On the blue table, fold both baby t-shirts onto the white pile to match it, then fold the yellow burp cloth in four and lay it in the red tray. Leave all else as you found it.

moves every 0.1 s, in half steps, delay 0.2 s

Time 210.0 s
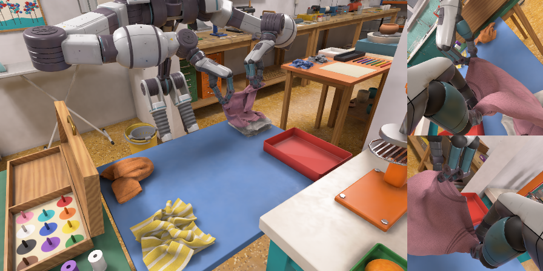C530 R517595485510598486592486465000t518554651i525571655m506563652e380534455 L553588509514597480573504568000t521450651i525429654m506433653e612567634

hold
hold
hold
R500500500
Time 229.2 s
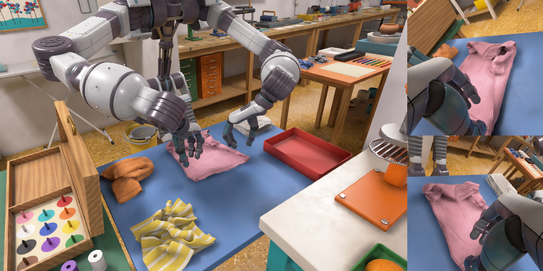C530 R485622425502600498541501591031t521532653i530584654m506584655e383542455 L531622450503600495600497493032t521469653i530416655m506416655e581571554

R498506499500510500500 L503506500502484501500
R498506499502512501500t500501500i500499500m500499500 L503508500502482501500t500499500
R500508497502516501500 L504510498500480503500i500501500
R502510497502518501500 L506512499500476503500i499500500
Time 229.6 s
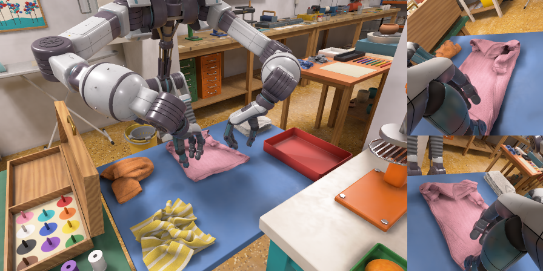C530 R485623425502600497545501589031t521532653i530584654m506584655e382542455 L531623450503600496600497500031t522468653i530417655m506417655e582572555

R502514497500518500500 L506514499502474501500i500501500m500501500
R500514497500518500500m500499500 L506516499502474501500
R498516499502520501500i500499500 L504516498502474504500t500499500m500501500
R500518497502520501500 L506518499502472504500e511510522
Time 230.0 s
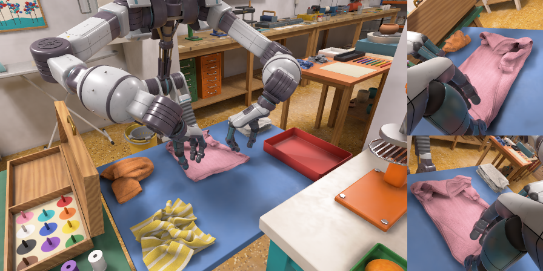C530 R485625425501600498556501583029t521533653i530583654m506583655e381543456 L532625450502600498598498517030t522467653i530417655m506417655e583575559

R501520498502520501500 L507518497502472501500
R501520498501522498500 L507518497500474500500
R500520500501522498500e481500506 L504520498499476502500
R498520499500524500500 L503520500499478502500
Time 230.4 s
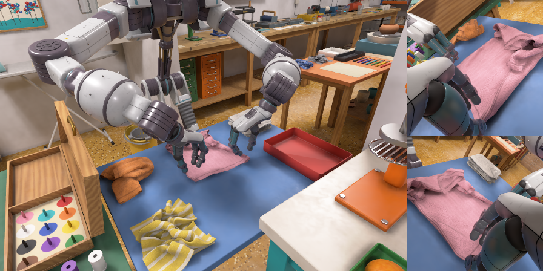C530 R485628424499600499566501575029t521533653i530582654m506582655e378544457 L533628450501600500594499535028t522466653i530418655m506418655e585577563

R500520497498522499500 L503518500500480500500
R498522499498520499500 L504518498500484500500
R500518500500518500500 L501516498498486499500
R500514500500514500500 L501514498498488499500
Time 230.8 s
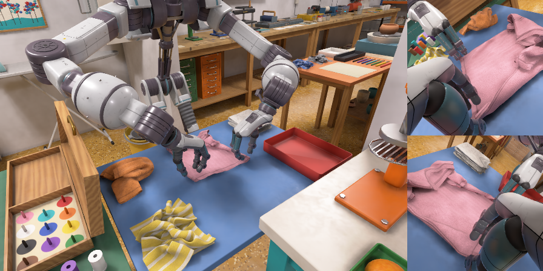C530 R485633424499600500579501561029t521533653i530582654m506582655e375545458 L534633449500600501585500552028t522466653i530418655m506418655e586580567

R500508500
hold
hold
hold
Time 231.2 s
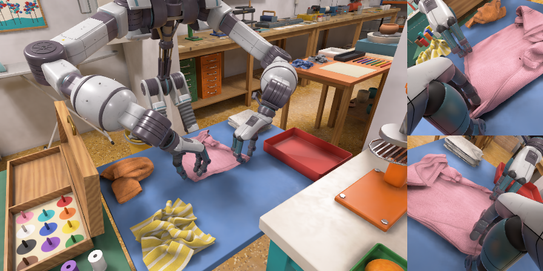C530 R485636424499600500585501553029t521533653i530582654m506582655e373546459 L534636449500600500581500559028t522466653i530418655m506418655e586582569

hold
R500502500 L500502500
R500504500 L500504500
R500506500 L500506500
L500506500
R501504498 L500504500
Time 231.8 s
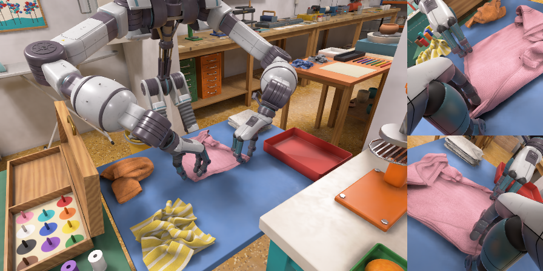C530 R485637424499600500585501553029t521533653i530582654m506582655e373546459 L534636449500600500581500559028t522466653i530418655m506418655e586582569

R501506498 L500504500
R500506500 L500506500
R498506499 L500506500
R498504499 L500506500
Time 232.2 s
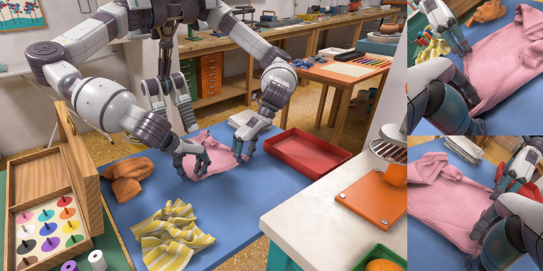C530 R485638424499600500585501553029t521533653i530582654m506582655e373547459 L534637449500600500581500559028t522466653i530418655m506418654e586582569

R500506500
hold
hold
hold
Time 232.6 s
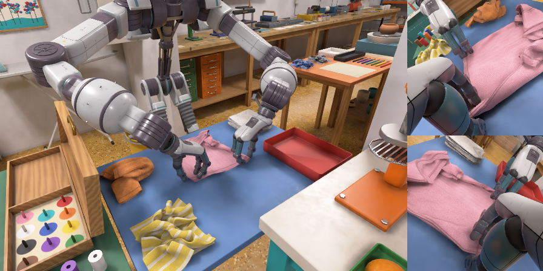C530 R485639424499600500585501553029t521533653i530582654m506582655e373547460 L534637449500600500581500559028t522466653i530418654m506418654e586582569

hold
Rt500502500m500499500 Lt500499500i500501500m500501500
R500502497 L502506501t500498499m500501500
Rt501509498i500496499m500497499 L503506502t500491498i500505499m500502499
R498502499t500502500i500499500m500498500 Lt499498500i500502500m500502500
R497502498t500503500i500497500m500496500 L503504502i500501500m500500501
Rt499501501i500498501m500496501 L505504503t501492498i500506499m500503500
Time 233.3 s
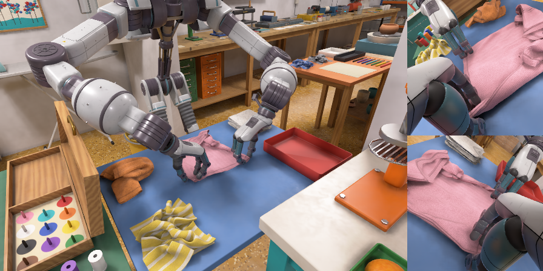C530 R485639424499600500585501553025t522536653i530582654m506581654e373547460 L534637449500600499581500559024t522463653i530419654m506419654e586582570

R497502498t500503500i500497500m500496500 Lt500499500i500501500m500501500
R497502498t500503500i500496500m500497500 L503504502t500497500i500503500m500504500
Rt500505499i500497499m500498499 L503504502i500502501m500504501
R497504498t502517495i500489497m500494498 L505506503t500498501
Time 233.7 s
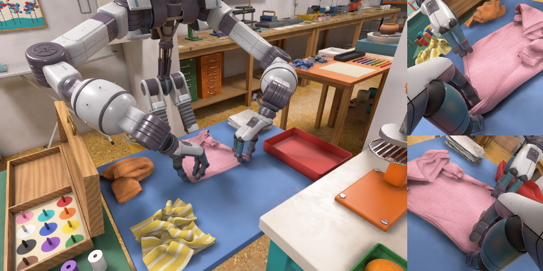C530 R484639423500600500585501553018t521539653i530579655m506577655e373547460 L535637449500600500581500559014t522458652i530423654m506422654e586582570

R497504498t503529489i500481493m500490496 L505506503t500497500i500504500m500505500
R497504498t504530486i500480492m500489495 L505506503t500497501i500506500m500505500
R497504498t503523489i499483493m501491496 L506506502t500494498i500506498m500503498
R497504498i499482493m501495498 L508506503t502481493i499514495m500507497
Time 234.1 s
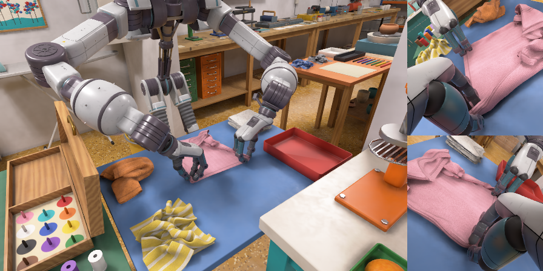C530 R483640423500600500585501553000t523553650i530571653m506571653e373548460 L535637449500600499581501559012t522458653i530424655m506426655e587582570

R497504498t505516493 Lt503468487i499522491m501511495
R498506496t505517493i499481493m500495499 Lt503471487i499521491m501511496
Rt505518492m500494498 L503506502
R498506499i499480492 Li500522491
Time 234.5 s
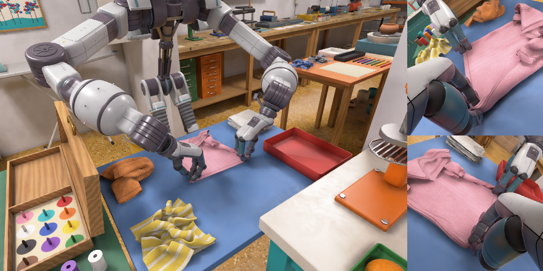C530 R483640423500600500585500553000t520559647i530571653m507566651e373548460 L536637450500600500581500559000t522449651i529430654m506433652e587583571

Rt506519491i500479491m500493497 L503506500t504472487
Li500523491m500507497
R498506499
Rt506520490 Li497523490
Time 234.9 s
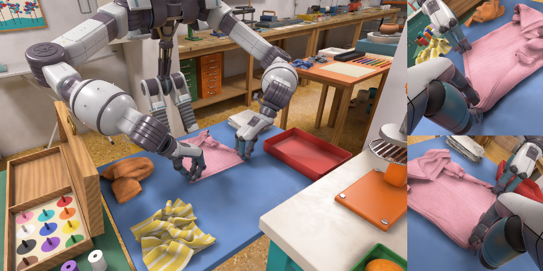C530 R483640423500600500585500553000t520559648i529571654m506566652e373548460 L536637450500600499581500559000t523448651i531429654m507435652e587583571

Lt503471486i498524490m500506497
Lt503471486
hold
Lt502471487i490519492m501506498
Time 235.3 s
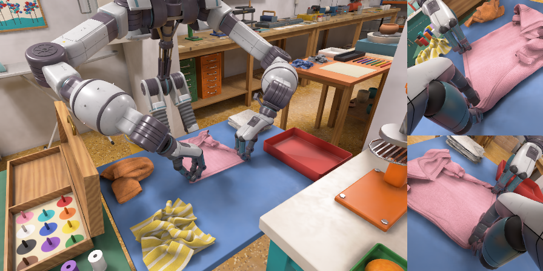C530 R483640423500600500585500553000t520559648i529571654m505565652e373548460 L536637450500600500581500559000t524448651i532430654m506437652e587583571

Rm501493497 Li489517492
Lm501507497
Lt504474487i493522490m501508496
R498500499498502499500 L503502500500500497500
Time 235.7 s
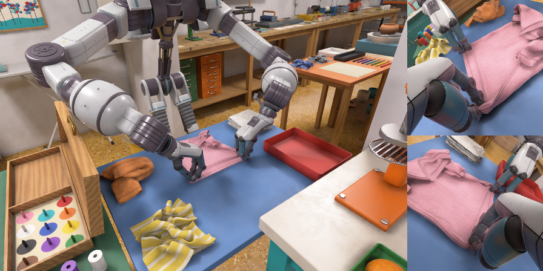C530 R483640423500600500585500553000t520559648i529571654m505565652e373548460 L536637450500600500581500559000t522443650i536433654m506436652e587583571

R497492500497502498500i500479491 L500494503498500496500i497525489
R498482503493500495500 L498484506493500495500
R498472506492500494500 L497474508492500494500i502529488
R499468509490500493500 L499470509490500493500m501509496
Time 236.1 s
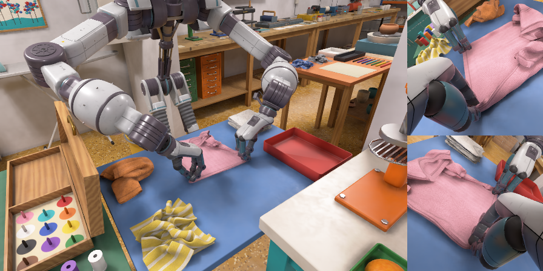C530 R483639423501600499585500552000t520559648i529571654m506565652e371547460 L536636450501600499581500559000t521443650i527427656m505437652e588582571

R497468508490500493500 L497470508490500493500
R497474505492500494500 L497476508492500494500
R498480503493500495500 L497478505493500495500t503473487
R500490503495500497500i498479491 L498488503
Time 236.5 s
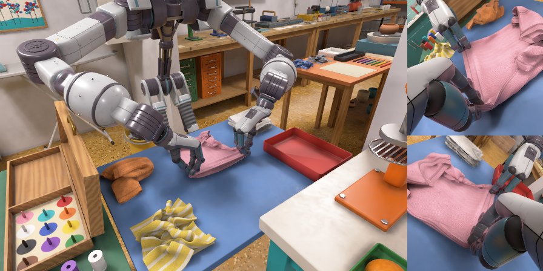C530 R483633424505600492585500553000t520559648i531570654m506564652e365545462 L536630452506600492581500559000t523443651i533429656m506437653e591581575

R500496500 L502496501498500499500
L502500501t503473486
Rt506521490 Li495528487
R500500500m501493497
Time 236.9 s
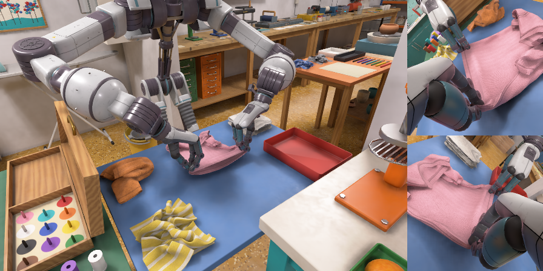C530 R482630424508599488585500552000t519559648i529570654m506564652e362543463 L535627452508599489581500559000t523443651i533429656m506437653e592580576

hold
Ri501478491
hold
Rt506522490 Li495527488
Rm500492496
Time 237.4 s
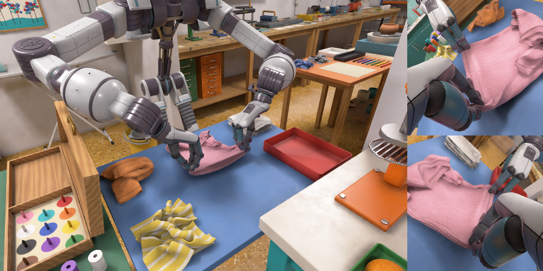C530 R482630424508599488585500552000t520559649i530570654m506564653e362544463 L535627452508599489581500559000t523443651i534429656m506437653e592580576

Ri498481491
hold
Rt506521490
Rt506521490
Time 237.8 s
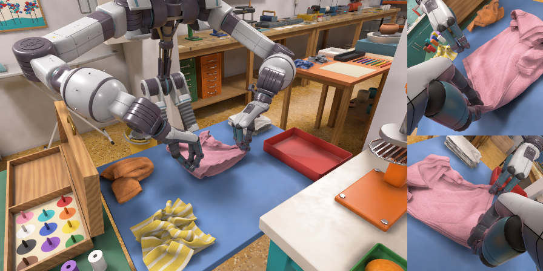C530 R482630424508599488585500552000t520561648i531567654m505565653e362544463 L535627452508599489581500559000t522443651i532429656m506437653e592580576

hold
Ri500479491m501491496
Rt505515493i500483493m501493497
Rt504508496i499488495m501495498 Li497528487
Rt502501499i498493498m500498500
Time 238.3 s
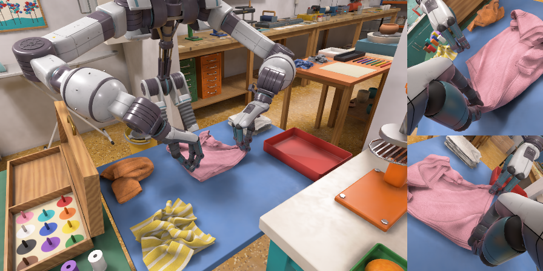C530 R482630424508599488585500552000t519562648i530568654m505565653e362543463 L535627452508599489581500559000t522443651i532429656m506437653e592580576

Rt501494501i499498500m500500501
Rt500489503i500501501m500502502
Rt500490502i500502501m500503501
Rt500492502 Lt504472486
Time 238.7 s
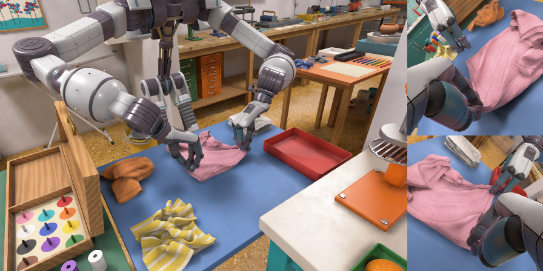C530 R482630424508599488585500552000t520559649i531568655m505564654e362543463 L535627452508599489581500559000t522444651i531429656m506437653e592580576

Rt501503499i500497499m500499499
Rt503518493i499487494m501494496
Rt505530487i499480490m501489495 Lm501509495
Rt500491503i500500501m500500501
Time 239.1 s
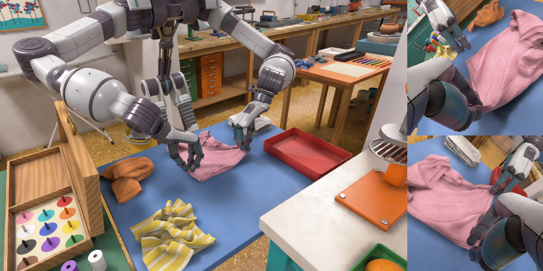C530 R482630424508599488585500552000t520550651i531569655m505567655e362544463 L535627452508599489581500559000t522444651i530429656m506437653e592580576

Rt500491503
Rt499491504
Rt500496502
hold
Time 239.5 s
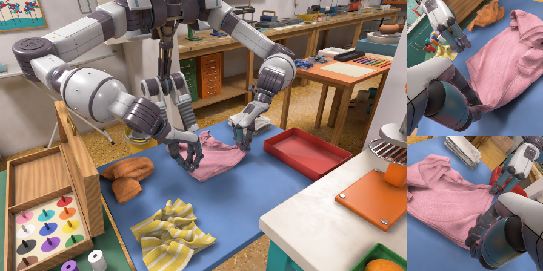C530 R482630424508599488585500552000t520552651i533566655m505564654e362544463 L535627452508599489581500559000t522444651i530428656m506437653e592580576

Rt501502500i499499500
Rt502511496i499491497m501496498
Rt504523490i498482492m501491496
Rt505531485i498477489m501489494
Rt504523489i498482492m501493496
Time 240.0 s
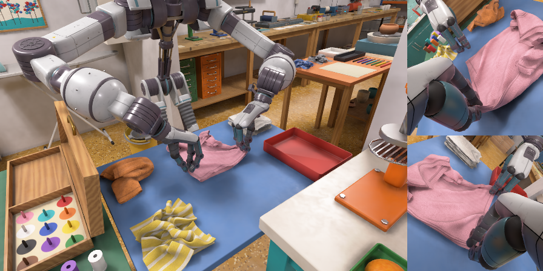C530 R482630424508599488585500552000t521551652i531565655m505564654e362544463 L535627452508599489581500559000t522444651i530428656m506437653e592580576

Rt503515493i499488495m501496498
Rt502507497i500493497m500499500
Rt501500499i499498499m499501501
Rt500495500i500502500m499503501
Ri500502501
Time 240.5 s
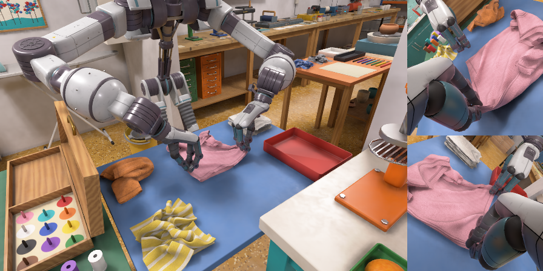C530 R482630424508599488585500552000t520553651i532563654m506561653e362544463 L535627452508599489581500559000t522444651i530428656m506437653e592580576

Rt500497501
Rt501504499i499496499m501498499
Rt503518494i498487494m501494497
Rt505530487i498479490m501490495
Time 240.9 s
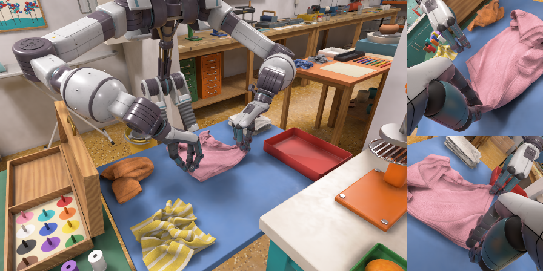C530 R482630424508599488585500552000t520549651i532565655m505564654e362544463 L535627452508599489581500559000t522444651i530428656m506437653e592580576

Rt504527488i498482491
Rt504518492i501487494m501495497
Rt504511496i505491497m501498499
Rt503503498i504496498m501500500
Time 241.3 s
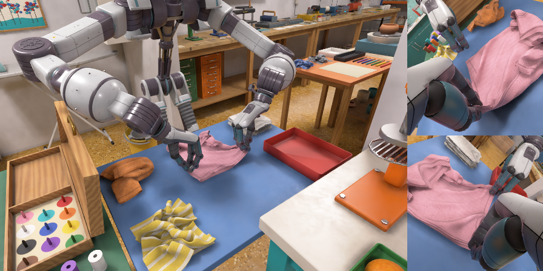C530 R482630424508599488585500552000t517553650i525563654m505561653e362544463 L535627452508599489581500559000t522444651i530428656m506437653e592580576

Rt500495501i500502501m500502501
Rt500493501i500503501m500502501
hold
Rt500498501i499500500
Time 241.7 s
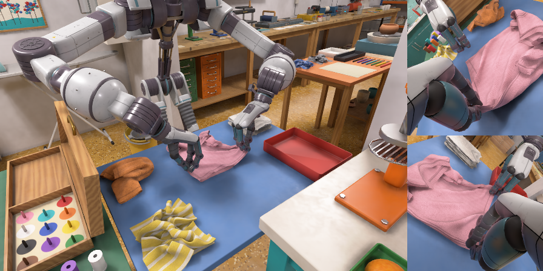C530 R482630424508599488585500552000t520552650i532563654m505562653e362544463 L535627452508599489581500559000t522444651i530428656m506437653e592580576

Rt502513496i499491496m500496498
Rt504527490i498482492m501491496
Rt505530487i498480490m501490495
Rt503521492i497486494m501494497
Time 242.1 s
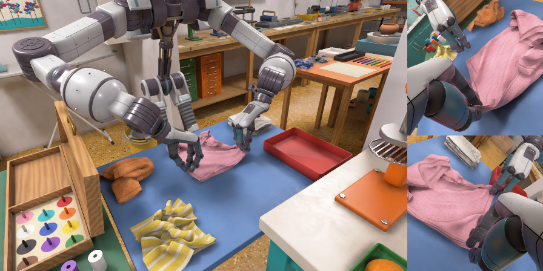C530 R482630424508599488585500552000t520549650i531564654m505563654e362544463 L535627452508599489581500559000t522444651i530428656m506437653e592580576

Rt502512495i498491496m500497498
Rt503504498i502495498m500499499
Rt501497500i499500500m500501500
Rt500492501i499503501m500503501
